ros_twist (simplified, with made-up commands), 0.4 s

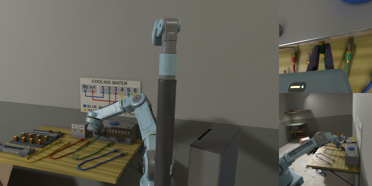R 666 -307 60, 22 -59 -77, -94 -33 -1, 15. Base. Camera -357 754 636, 55 -81 -20, -82 -57 2

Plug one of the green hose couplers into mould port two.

twist: {linear: {x: 0.001, y: 0.002, z: 0.000}, angular: {x: 0.00, y: 0.00, z: -0.01}}
gripper: {position: 0.026}
cmd_vel: {linear: {x: 0.000, y: 0.000}, angular: {z: 0.000}}
